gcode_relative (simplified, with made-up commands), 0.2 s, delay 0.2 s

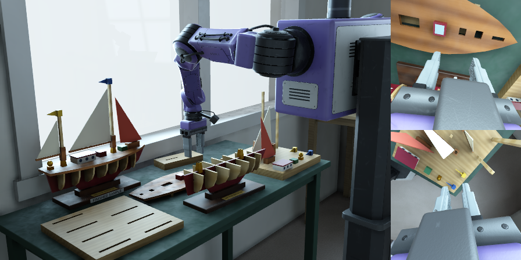R 524 -367 281, 0 0 -100, 81 -58 0, 24. L 568 76 122, 0 0 -100, 12 -99 0, 55. Base. Camera -639 1109 598, 74 -63 -24, -66 -75 -2

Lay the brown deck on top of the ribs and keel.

T2 G91 G1 X3.6 Y7.0 Z-7.6
